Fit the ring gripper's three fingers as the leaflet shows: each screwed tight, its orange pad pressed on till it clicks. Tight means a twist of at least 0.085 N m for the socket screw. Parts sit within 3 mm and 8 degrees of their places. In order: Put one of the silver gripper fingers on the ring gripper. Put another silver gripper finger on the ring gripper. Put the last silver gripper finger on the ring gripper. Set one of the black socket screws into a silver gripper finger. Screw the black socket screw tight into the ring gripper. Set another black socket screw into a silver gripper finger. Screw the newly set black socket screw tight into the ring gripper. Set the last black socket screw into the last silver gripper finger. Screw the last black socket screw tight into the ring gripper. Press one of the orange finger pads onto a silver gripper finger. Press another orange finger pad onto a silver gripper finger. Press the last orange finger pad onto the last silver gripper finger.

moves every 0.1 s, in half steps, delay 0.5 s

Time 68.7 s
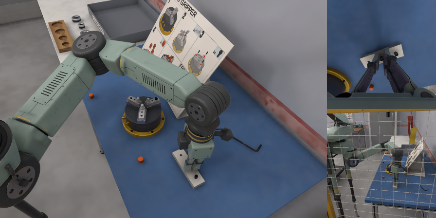C549 R525640323500600500513500401009e454591379

R412462579
R409470582e383492511
R413478580e383486501
R428498564e404494497
R453516542
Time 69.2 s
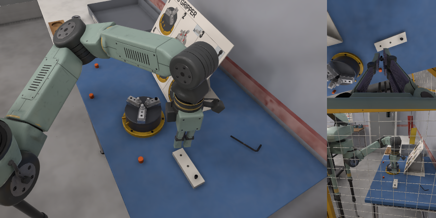C549 R514623332501600500513500401009e442585382

R476524522
R491518508
hold
hold
hold
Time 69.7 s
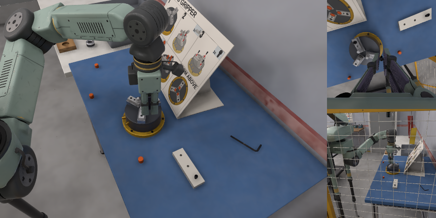C549 R492616352501600500513500401009e412582384

hold
hold
R500504500
R500508500
R500510500
